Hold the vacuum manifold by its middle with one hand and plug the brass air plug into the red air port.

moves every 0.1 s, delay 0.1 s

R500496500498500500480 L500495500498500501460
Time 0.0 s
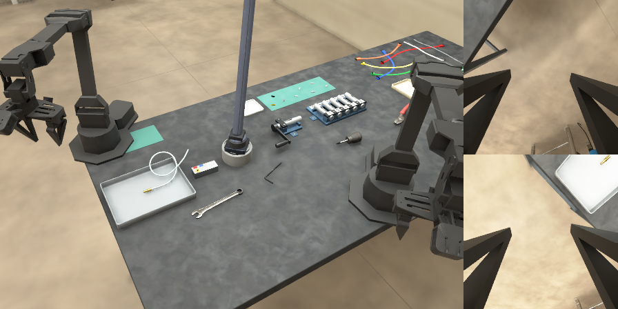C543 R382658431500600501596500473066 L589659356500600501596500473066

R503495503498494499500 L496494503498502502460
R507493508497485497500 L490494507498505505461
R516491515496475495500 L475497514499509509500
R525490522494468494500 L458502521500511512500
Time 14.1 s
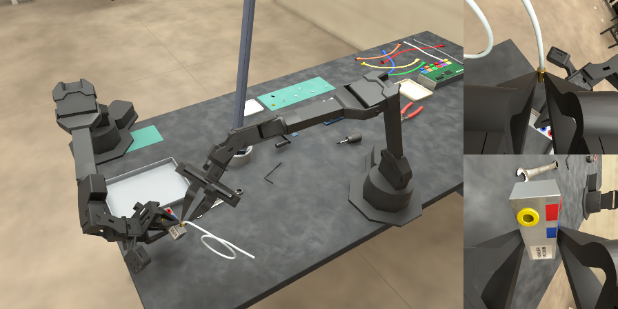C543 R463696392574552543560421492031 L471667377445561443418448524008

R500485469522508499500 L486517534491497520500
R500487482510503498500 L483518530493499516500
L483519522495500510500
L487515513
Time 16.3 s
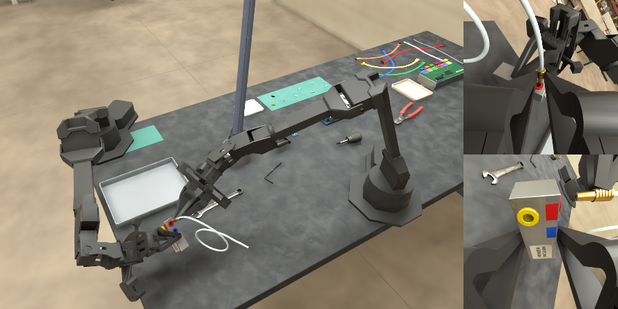C543 R466693385578539548557424468030 L465678388436545438429434526008

R505488498
hold
hold
R502487502499499497500
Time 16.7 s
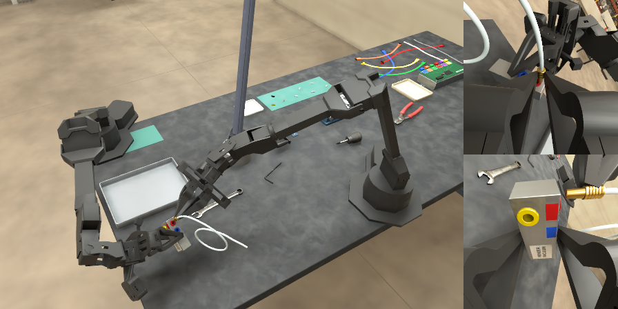C543 R467692385579539548556424468030 L465678389435545438429434527008

R502485504500498497500
R501484504
R501485504499498497500
hold
R501486502
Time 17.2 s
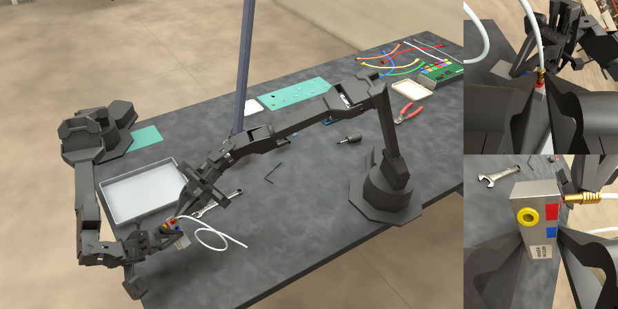C543 R467692386579537549556424468030 L465678389435545438429434527008

hold
hold
R502483501498499498500
R502481500
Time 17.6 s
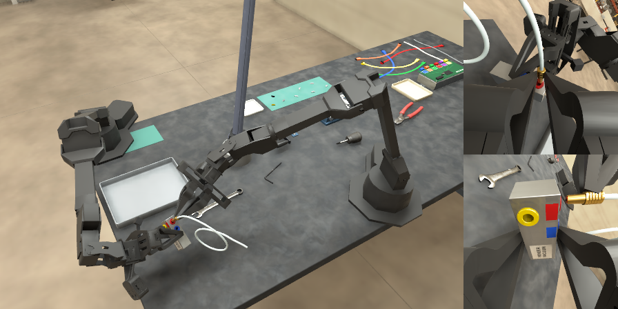C543 R467692386579537549556424468030 L465678389435545438429435527008

R503482499
R504482498498501497500
R506482498499501495500
R507482498500502495500
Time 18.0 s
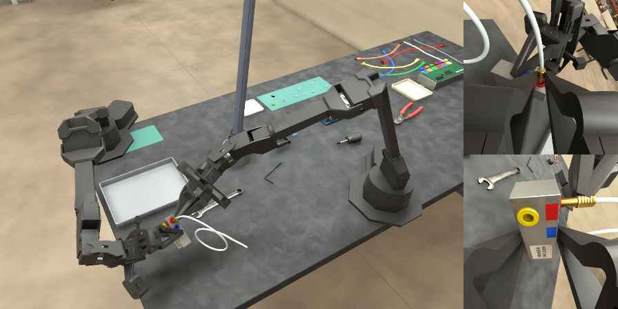C543 R467691386579536549556424467030 L465678389435545438429435527008

R506482498500502495500
hold
hold
hold
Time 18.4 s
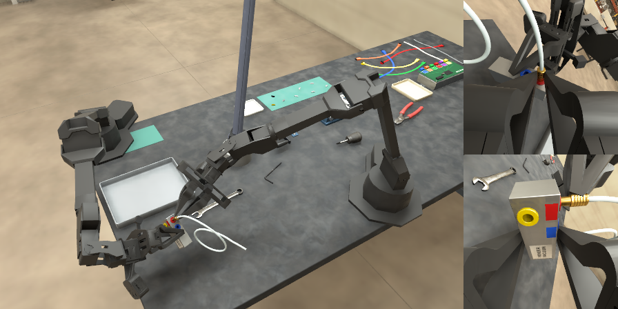C543 R468690385580534549554423466030 L465678389435545438429435527008

hold
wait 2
L499494502500501501500
R504482502499499497500 L497498507501503500500
R505478504500499497500 L494503513502505499500
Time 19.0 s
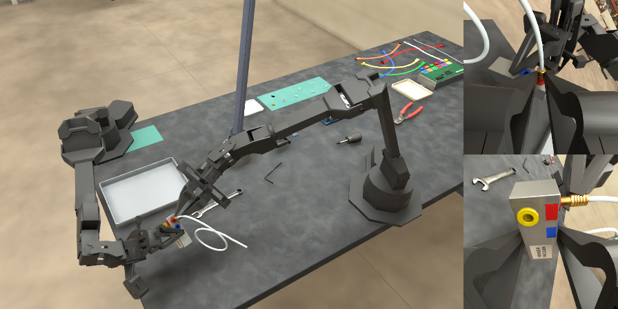C543 R468690385580534549554423466030 L465678389435545439429435527008

R508472505501500496500 L492509520503506499500
R512466504501501494500 L491514526504507498500
R514462503501502493500 L490517529504507498500
R516458503 L490520531504507498500
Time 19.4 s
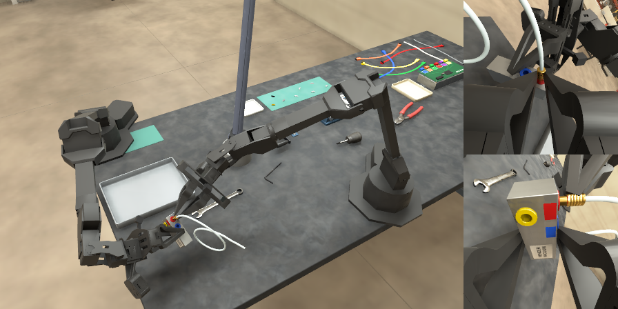C543 R468690386580534550554423465030 L464679390434546441429435528008

R515457503 L490520531
R514460503 L491518529
R510468502499501496500 L493510519502504499500
R505477501498501497500 L496502510500502500500
R502482501498500498500 L498496504499501500500
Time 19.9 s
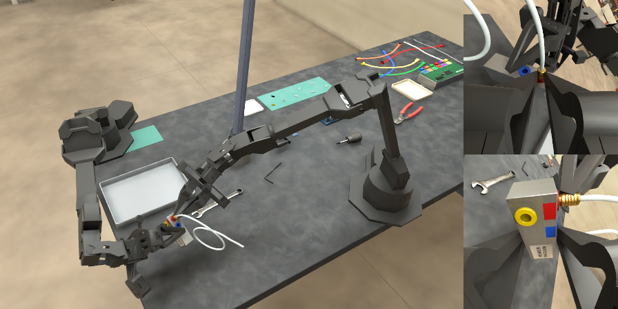C543 R469690386580533550553423465030 L464679390434546441429435528008

R500486500498500499500 L499493500499500501500
L500491499
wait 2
R498488500497499499500 L501484495499499502500
R496490500 L503479491499498503500
L503477491
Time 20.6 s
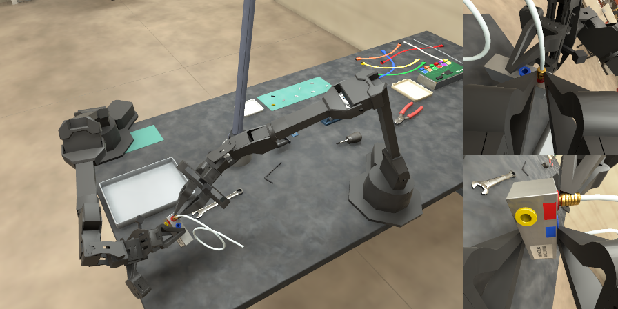C543 R469690387580533550554424464030 L464679391434547441429436529008

R496489500497499499500 L502477491499498504500
R498485500497499498500 L501480495499499504500
R500481500497500497500 L499484499500500504500
R501480500 L499485500
hold
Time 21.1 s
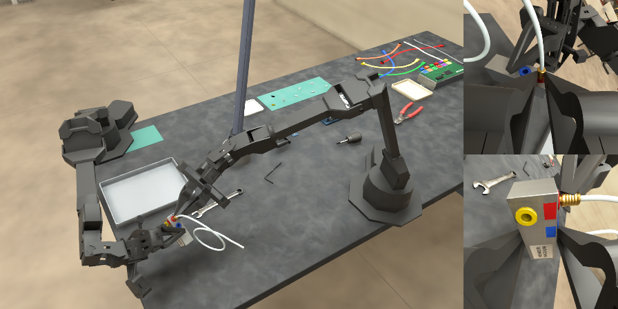C543 R468690387580533551554424464030 L464679391434547441429436528008

hold
R501481500497500498500 L500480500500500504518
R501482500 L501476500
L502474501
L504471501
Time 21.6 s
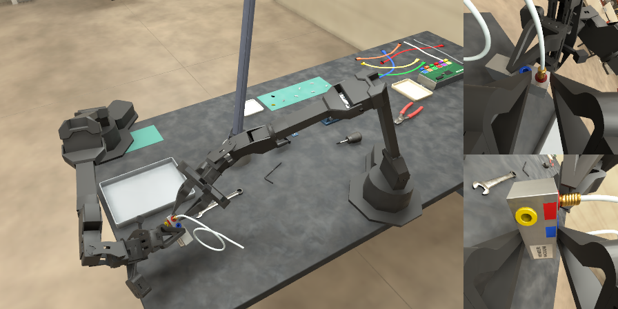C543 R468690387580533551554424464030 L464680391434548442428436528026

L508467504
L513462507
R501478501496499498500 L519460512
R501474502494499498500 L522457516
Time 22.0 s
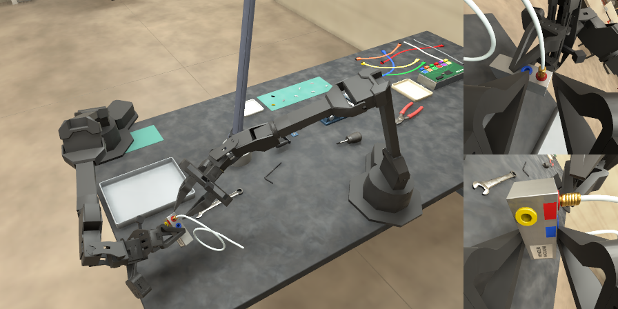C543 R468690387580533551554424464030 L467677392434548442428436528026

R502475506490497498500 L519450518500499503500
R502477513483495498500 L514442517501499502500
R505479523471490497500 L509436515502498499500
R507480532459484495500 L505429512503498499500
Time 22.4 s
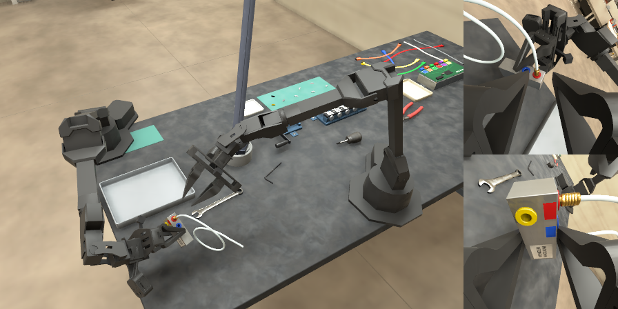C543 R468693390577538551556421474030 L471669397437551441425439527026

R509483540452478495500 L503429510504498500500
R509486545450473494500 L503432508504498501500
R509488547450470494500 L504438506504498502500
R509489548452467494500 L505443504
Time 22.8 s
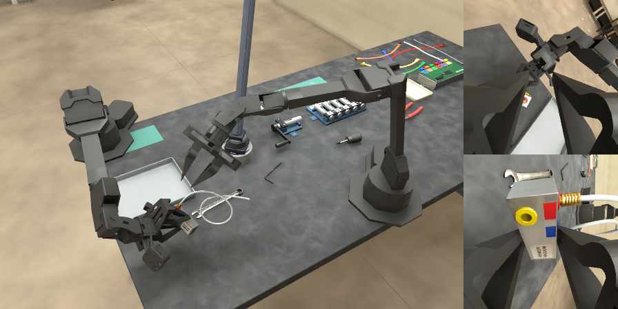C543 R470697403566558548551419528030 L472657399442557442421443523026

R510490550453464494500 L507448502
R511490551455462493500 L508452501501500505500
R513490552457459493500 L509457501501501506500
R514489551459457492500 L510462500501502507500
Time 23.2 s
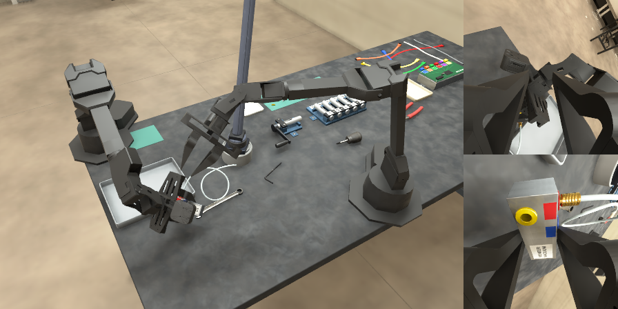C543 R473701419551576541525441577030 L472651400443559443420444522026

R514489550461454492500 L511465498500502508500
R514490550463452492500 L513467496499502509500
R515492550465450492500 L514473496499502509500
R518495549468450492500 L515477497499502509500
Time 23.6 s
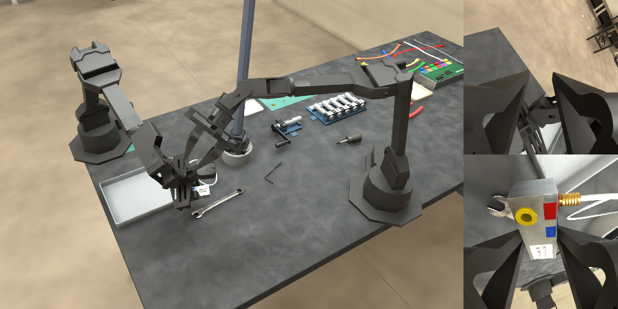C543 R476705435536587534477473593030 L474648399440557445422441523026

R521503545473453492500 L515479497499502509500
R524510538479460492500 L514480498499502509500
R527513524486473493500 L512480497
R527515512493485494500 L510480497499501507500
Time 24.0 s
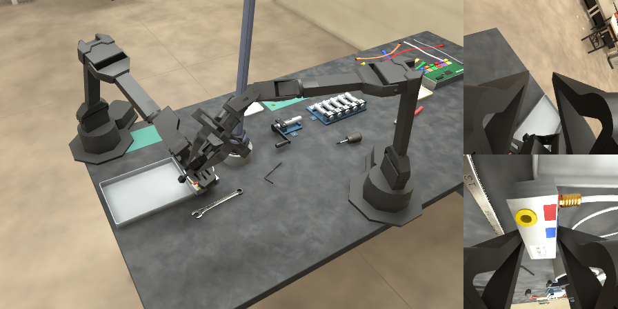C543 R482709447528592527436497577030 L477648399436555446426438525026

R519519505
R513517501
R508508499
R506502499
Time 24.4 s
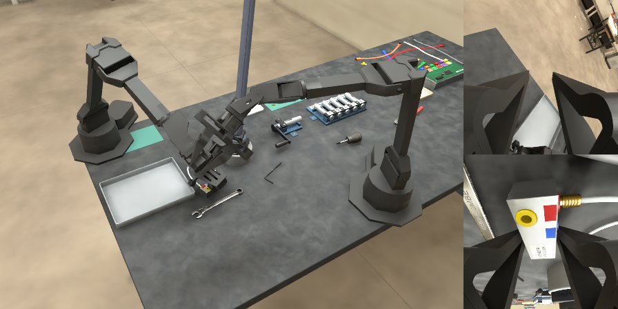C543 R486715448528592527432499573030 L477648398436554446426437525026

hold
R503502500
R503501500500499500522
R502499500500500499500
R502495500
